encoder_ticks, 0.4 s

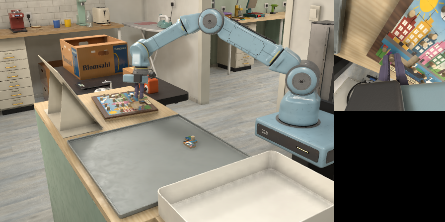R joints 54 56 10 64 -15 72 -111, 514 -474 940, 15 14 -98, 65 -76 -1, 10. Torso joints 543. Base. Camera 1133 840 1417, -46 -81 -36, -86 50 -2
2666,2681,2160,2777,1873,2863,781,10,543,0,0,2048

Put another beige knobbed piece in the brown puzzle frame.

2693,2727,2160,2723,1859,2885,733,0,543,0,0,2048
